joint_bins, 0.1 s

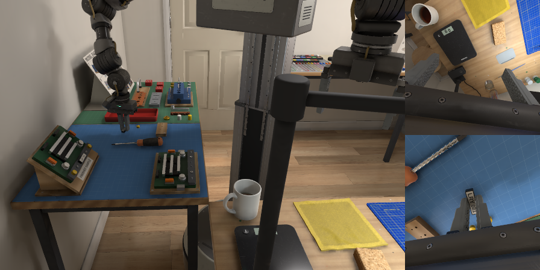R joints 52 61 -112 103 -37 -28 -81, 295 -424 38, 0 0 -100, 39 -92 0, 12. L joints -42 132 17 127 -47 7 152, 398 412 363, 0 0 -100, 0 100 0, 110. Torso joints 926. Camera 998 479 590, -72 -51 -47, -59 81 2

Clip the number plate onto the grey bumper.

132 119 128 136 117 121 142 1 127 128 128 128 128 128 128 255 128
